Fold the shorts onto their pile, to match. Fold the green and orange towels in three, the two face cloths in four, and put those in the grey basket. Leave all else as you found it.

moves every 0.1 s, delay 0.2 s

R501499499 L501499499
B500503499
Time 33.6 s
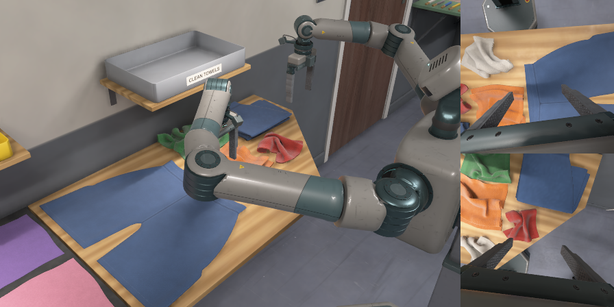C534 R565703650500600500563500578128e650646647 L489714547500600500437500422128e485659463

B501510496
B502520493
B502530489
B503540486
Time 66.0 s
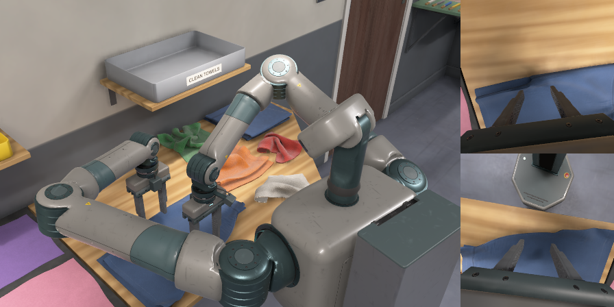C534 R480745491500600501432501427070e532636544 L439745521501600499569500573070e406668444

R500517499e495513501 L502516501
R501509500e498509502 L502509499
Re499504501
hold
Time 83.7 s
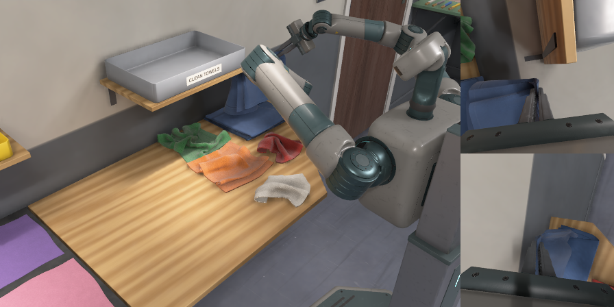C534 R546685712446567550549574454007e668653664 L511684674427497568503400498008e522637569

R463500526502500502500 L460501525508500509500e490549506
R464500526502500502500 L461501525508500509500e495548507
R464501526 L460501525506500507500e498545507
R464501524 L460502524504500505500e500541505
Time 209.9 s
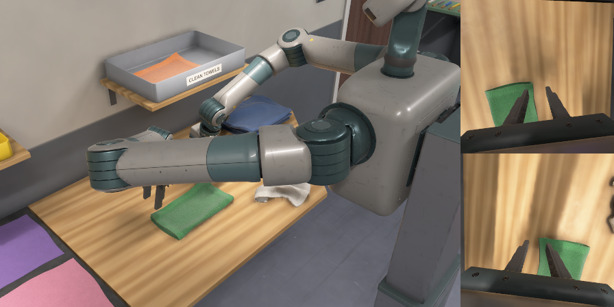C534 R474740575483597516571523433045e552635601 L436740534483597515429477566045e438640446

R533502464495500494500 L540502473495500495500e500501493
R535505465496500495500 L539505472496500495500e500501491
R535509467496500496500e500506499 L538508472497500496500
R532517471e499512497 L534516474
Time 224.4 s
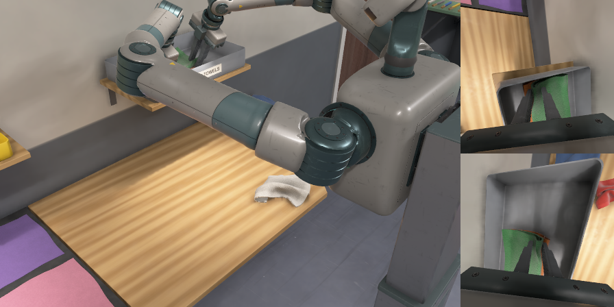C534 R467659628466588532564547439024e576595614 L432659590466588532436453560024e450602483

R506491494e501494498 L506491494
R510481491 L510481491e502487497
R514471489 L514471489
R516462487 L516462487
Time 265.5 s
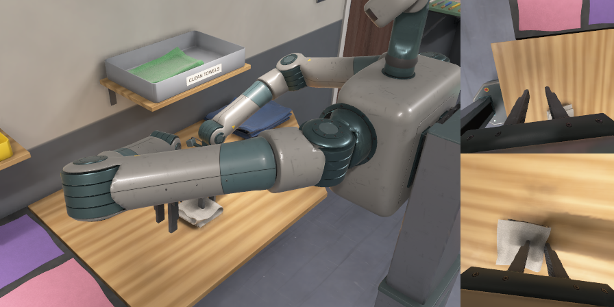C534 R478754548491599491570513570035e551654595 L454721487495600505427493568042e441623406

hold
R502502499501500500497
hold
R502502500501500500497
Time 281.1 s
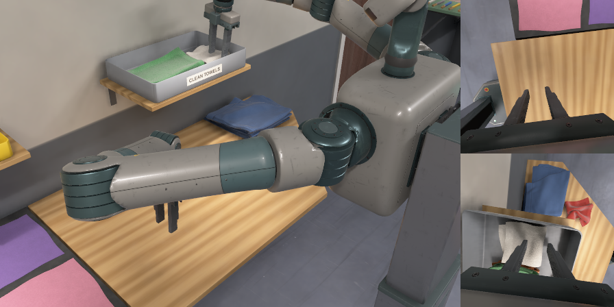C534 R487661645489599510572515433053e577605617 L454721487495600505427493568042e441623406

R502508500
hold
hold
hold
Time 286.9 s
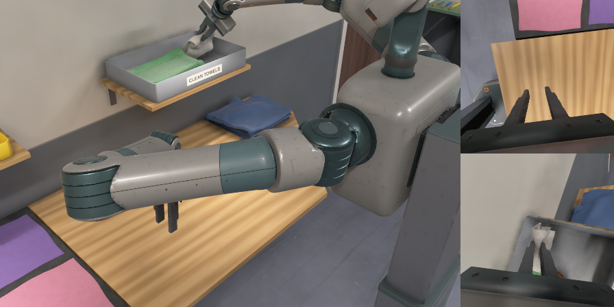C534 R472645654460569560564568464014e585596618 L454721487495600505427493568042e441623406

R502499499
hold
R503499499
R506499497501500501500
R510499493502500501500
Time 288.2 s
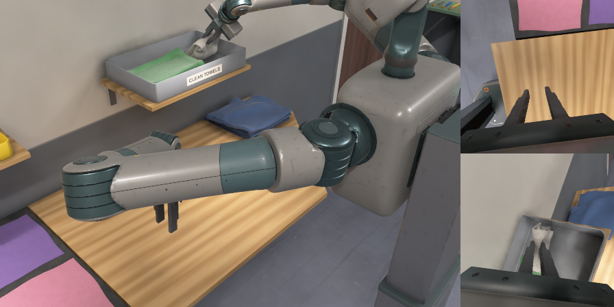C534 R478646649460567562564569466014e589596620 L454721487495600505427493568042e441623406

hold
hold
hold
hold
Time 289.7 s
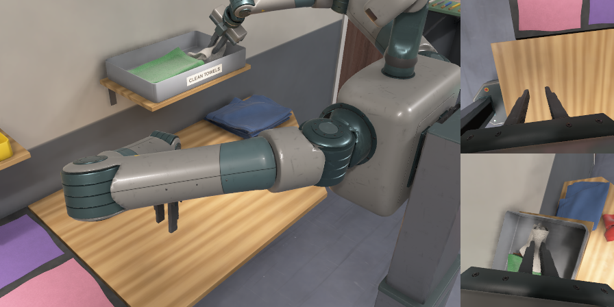C534 R483655645464578551565561454014e592599622 L454721487495600505427493568042e441623406

R506517502485501498500
R505513502487501499500
R504510502491501499497
R503507501494500499500
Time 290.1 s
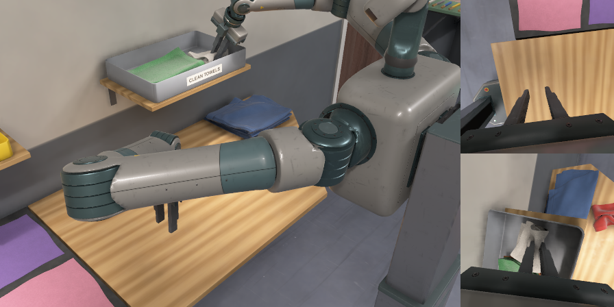C534 R485661646466586537565550443014e593603623 L454721487495600505427493568042e441623406

hold
R501502500498500500500
hold
hold
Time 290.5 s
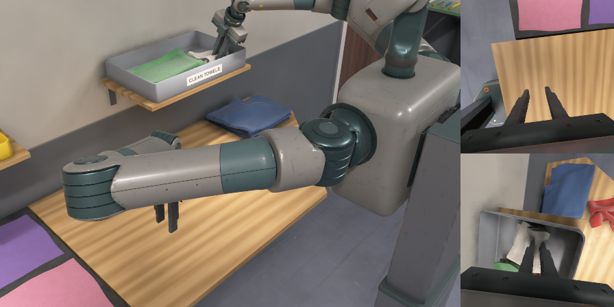C534 R485663646467589531565545439014e593605624 L454721487495600505427493568042e441623406

hold
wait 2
R504501498497500497493
R507502495495500494493
R509502493493500491494
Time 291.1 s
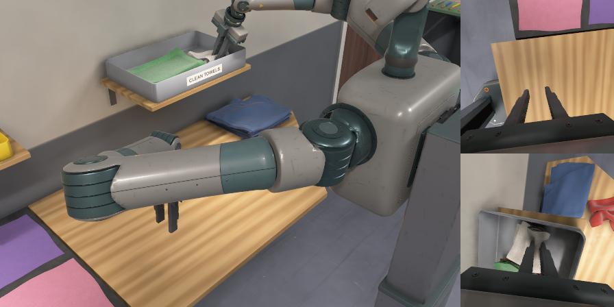C534 R485664646466589531565545439014e593606624 L454721487495600505427493568042e441623406

R509501493493500491516
R507500494494500492500
R505499496495500495523
R503496498497500497500
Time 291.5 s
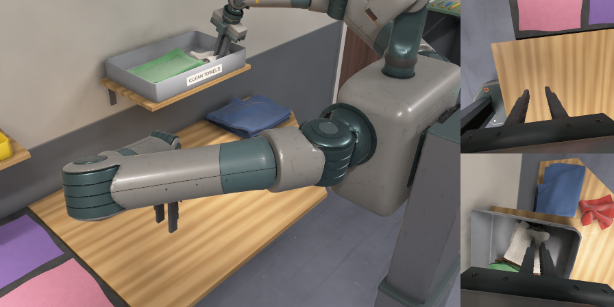C534 R487664644474594524568535436026e591605623 L454721487495600505427493568042e441623406

R503494499
R504488499500500500500e500493498
R505481497501500502503e503489499
R506472496503500503500
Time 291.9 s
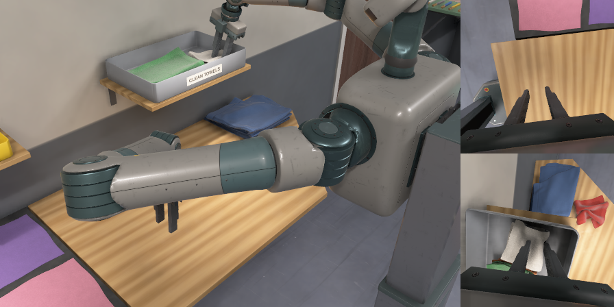C534 R488663643478595521570530435035e588604622 L454721487495600504427493568042e441623406

R508465494504500504503
R510458493504500504500
R512454491504500504500
R514454490503500504500
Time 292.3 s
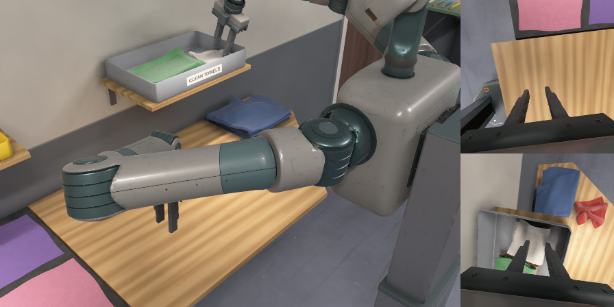C534 R489654642474594524569535436041e591599622 L454721487495600505427493568042e441624406

R515458488503500504500
R511470491502500503500
hold
hold
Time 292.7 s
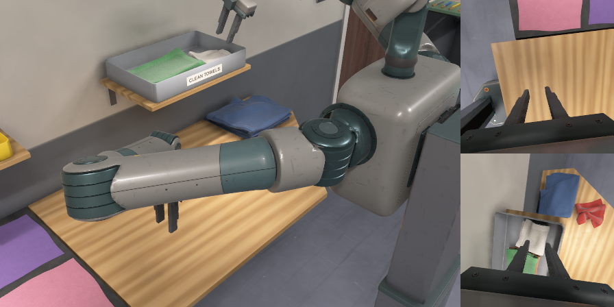C534 R493639638470591528567541438041e597592622 L454721487495600505427493568042e441623406

hold
hold
hold
R503499499
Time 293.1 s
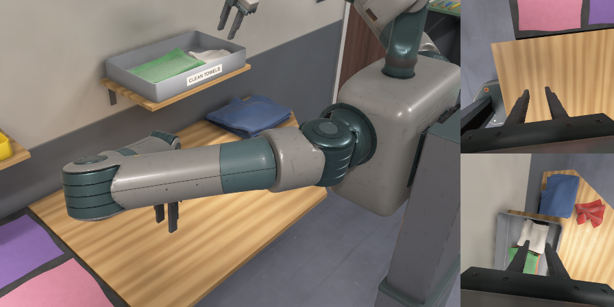C534 R494637638469591528566542438041e599591622 L454721487495600504427493568042e441624406

hold
R502499499
hold
hold
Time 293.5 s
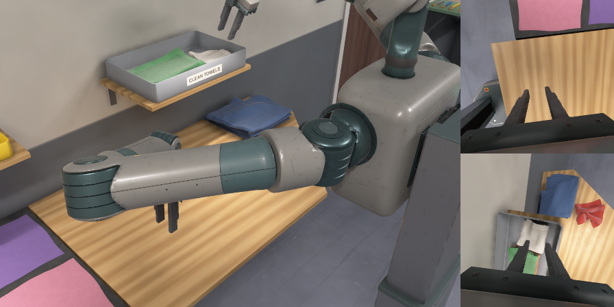C534 R494637638469591528566542438041e599591622 L454721487495600505427493568042e441624406

R499502502498500498500
R496505504496500495503
R492510507492500491500
R490514509490500488503
R489517509488500487500
R491517508488500486500
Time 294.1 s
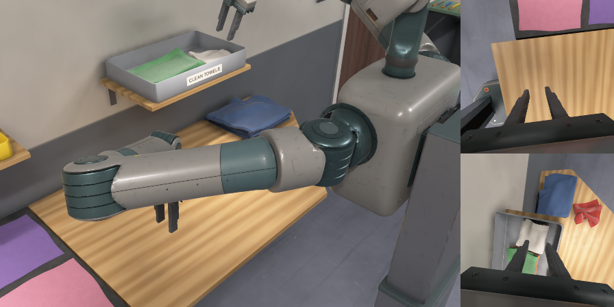C534 R493638639474593524568536436044e594591620 L454721487494600505427493568042e441623406

R495519505489500487500
R498521502491500489500
R502527500495500493500
R504532499
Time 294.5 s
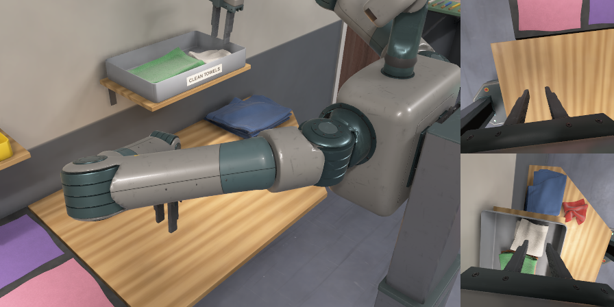C534 R489645642489599509572514433047e578594615 L454721487495600504427493568042e441623406

R504536499
R504536499
R503532499
R502526499
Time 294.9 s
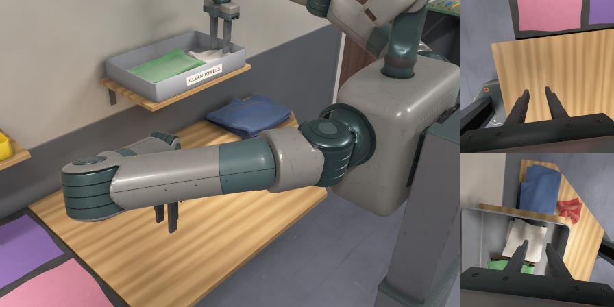C534 R489655642495600505573507432047e574600614 L454721487495600505427493568042e441623406

R501518499
R501512500
R502507500
R502506500499500500500
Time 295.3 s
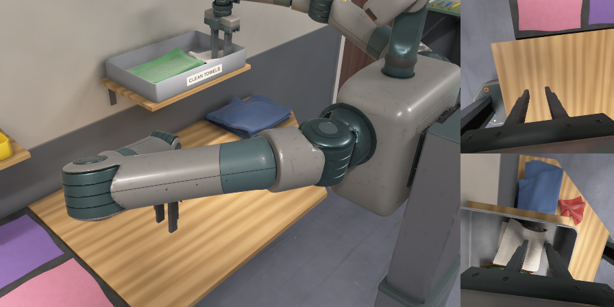C534 R489665642495600505573507432047e575605616 L454721487495600505427493568042e441623406

hold
hold
hold
R500505501499500499497
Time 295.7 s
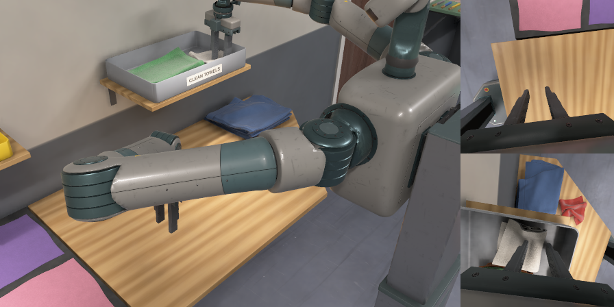C534 R489665642494600505573508432047e576605616 L454721487495600505427493568042e441623406

R499505502
R499506502499500499497
R499506503
R499505503499500499497
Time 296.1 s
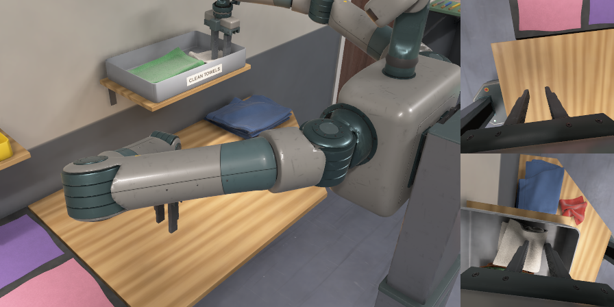C534 R489665642494600505573508432041e575606616 L454721487495600505427493568042e441624406

R498506504
R498506503499500499497
R498506503
R498506503499500499497
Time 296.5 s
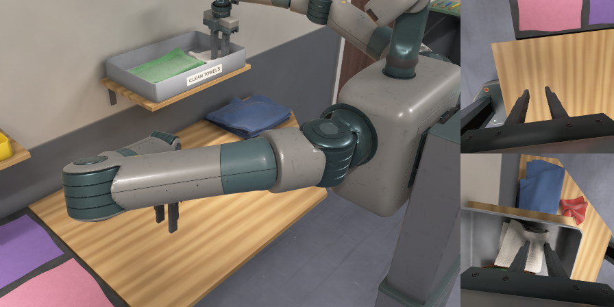C534 R488665643494600505573508432034e573606615 L454721487495600505427493568042e441624406

R498506504
R498506504499500499497
R498506503
R500506502499500500497
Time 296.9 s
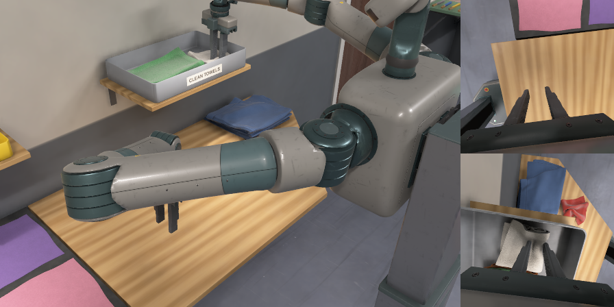C534 R487665644494600505573508432028e571606614 L454721487495600505427493568042e441624406

hold
R502506501499500500497
hold
R502506500500500499497
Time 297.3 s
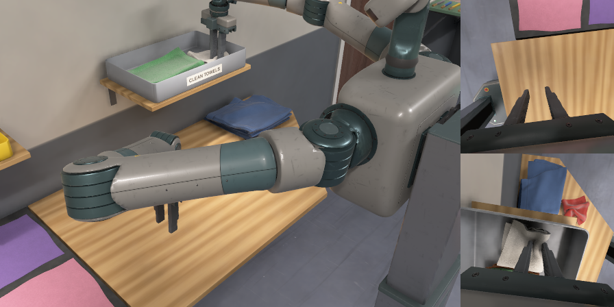C534 R486665645494600505573508432023e570606613 L454721487495600505427493568042e441624406

hold
R503506500499500499497
R503506500499500499500
R503506500499500499497
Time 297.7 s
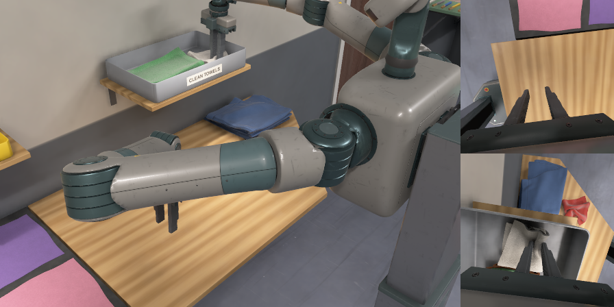C534 R486665645494600505573508432020e570606613 L454721487495600505427493568042e441624406

hold
R503506499499500499497
hold
R503506499499500499497
R502504500501500500500
R501499501503500502497
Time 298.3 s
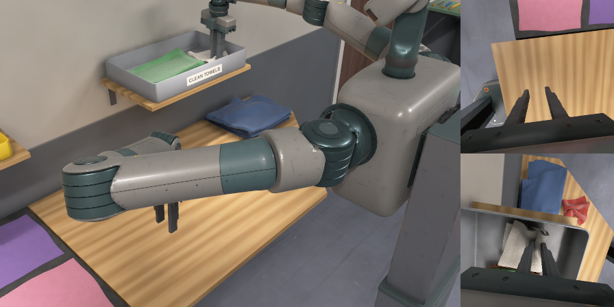C534 R486665645494600505573508432019e570606613 L454721487495600505427493568042e441623406

R498491503507500504500
R495481505511500507497
R492473507514499510497e516482506
R491468507515499511497e518480505
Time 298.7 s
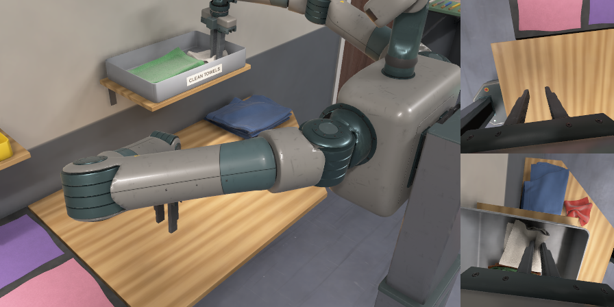C534 R485664645492599510572513432016e572605614 L454721487495600505427493568042e441624406

R491468507515498512500e517482505
R490469507515499512497e514485503
R488470508516498512500
R487472509516498511497
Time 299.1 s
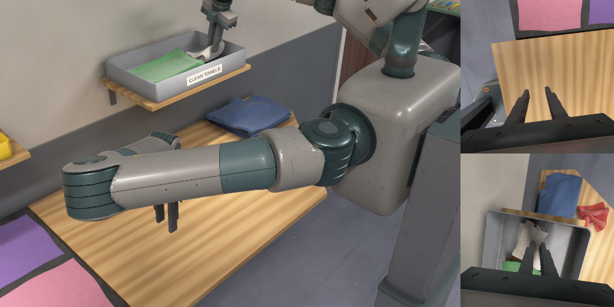C534 R481654648480594528571534438013e579599616 L454721487495600505427493568042e441623406

R485473511515498511500
R483475513513498510497
R481476516512498510500
R479479517511498509500
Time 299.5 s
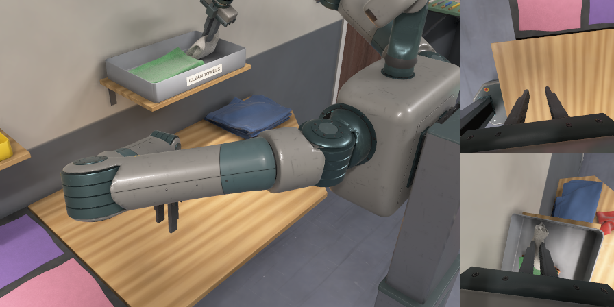C534 R476645652468584544566553447012e583594617 L454721487495600505427493568042e441624406

R477484519511498509500
R475491520510498508500
R476497520508499507500
R480500518507499505500
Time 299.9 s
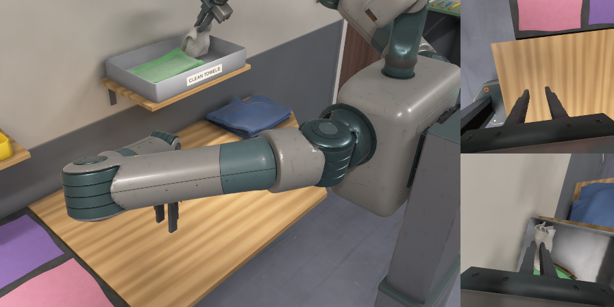C534 R469638658459574553562565456012e582593616 L454721487495600505427493568042e441624406

R486501514505499504500
R491502509504499503500
R496502506
R499500503
